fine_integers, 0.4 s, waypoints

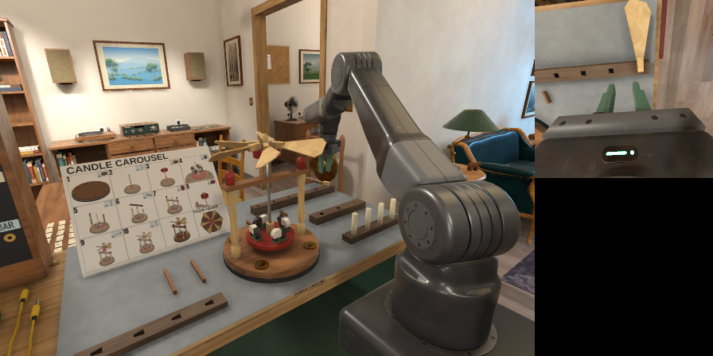R 707 -334 988, 9 0 -100, 1 -100 0, 30. Base. Camera -129 443 1319, 82 -49 -31, -53 -85 -4
70729,-33425,98839,-31358,-108,-1461,2975,0,0,0

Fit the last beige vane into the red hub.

73132,-37283,95866,-31341,-350,-1597,2975,7,3,-2
